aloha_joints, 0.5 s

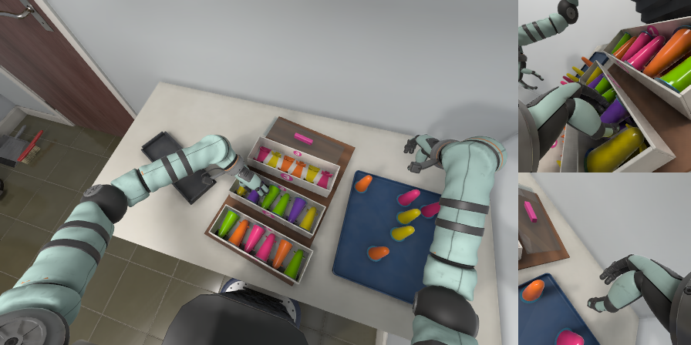R joints 49 26 2 71 56 -94 22, 647 -298 171, 0 0 -100, 98 18 0, 38, tips 13 13 105, 17 64 105, 3 64 105. L joints 50 38 -53 75 123 -75 -51, 472 97 49, -4 -12 -99, 16 98 -13, 30, tips 13 -18 104, 18 -61 105, 3 -61 105. Torso joints 282. Base. Camera 237 -29 760, 39 17 -91, 31 -95 -5
[0.873, 0.671, -0.923, 1.317, 2.147, -1.311, -0.894, 0.38, 0.013, -0.018, 0.104, 0.018, -0.061, 0.105, 0.003, -0.061, 0.105, 0.853, 0.456, 0.034, 1.233, 0.977, -1.632, 0.392, 0.48, 0.013, 0.013, 0.105, 0.017, 0.064, 0.105, 0.003, 0.064, 0.105, 0.282, 0.000, 0.000, 0.000]

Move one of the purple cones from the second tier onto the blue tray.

[0.872, 0.669, -0.923, 1.313, 2.146, -1.311, -0.898, 0.13, 0.013, -0.027, 0.103, 0.017, -0.054, 0.104, 0.003, -0.056, 0.105, 0.853, 0.456, 0.034, 1.232, 0.976, -1.631, 0.392, 0.48, 0.013, 0.013, 0.105, 0.017, 0.064, 0.105, 0.003, 0.064, 0.105, 0.282, 0.000, 0.000, 0.000]
